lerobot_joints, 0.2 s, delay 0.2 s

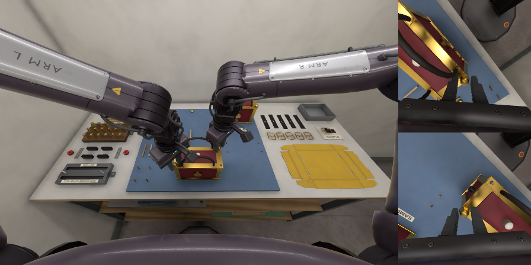R joints 117 25 -113 110 -71 19 127, 435 -77 141, 0 0 -100, -71 70 0, 24. L joints 139 20 -131 129 -47 24 -124, 360 86 142, 0 0 -100, -71 70 0, 24. Torso joints 741. Base. Head 0 50. Camera 133 0 587, 64 0 -77, 0 -100 0
{"right_j1.pos": 117.3, "right_j2.pos": 24.9, "right_j3.pos": -113.3, "right_j4.pos": 109.7, "right_j5.pos": -71.3, "right_j6.pos": 18.9, "right_j7.pos": 127.4, "right_grip.pos": 22, "left_j1.pos": 139.4, "left_j2.pos": 20.2, "left_j3.pos": -131.2, "left_j4.pos": 128.5, "left_j5.pos": -46.5, "left_j6.pos": 24.3, "left_j7.pos": -123.6, "left_grip.pos": 21, "t1.pos": 740.6, "forward.pos": 0.0, "left.pos": 0.0, "turn_left.pos": 0.0, "pan.pos": 0.1, "tilt.pos": 49.9}

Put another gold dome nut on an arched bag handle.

{"right_j1.pos": 119.5, "right_j2.pos": 24.8, "right_j3.pos": -113.5, "right_j4.pos": 110.0, "right_j5.pos": -71.2, "right_j6.pos": 21.0, "right_j7.pos": 127.6, "right_grip.pos": 22, "left_j1.pos": 140.7, "left_j2.pos": 20.8, "left_j3.pos": -130.5, "left_j4.pos": 128.9, "left_j5.pos": -47.0, "left_j6.pos": 25.7, "left_j7.pos": -123.5, "left_grip.pos": 21, "t1.pos": 740.5, "forward.pos": 0.0, "left.pos": 0.1, "turn_left.pos": 0.0, "pan.pos": 0.1, "tilt.pos": 49.9}
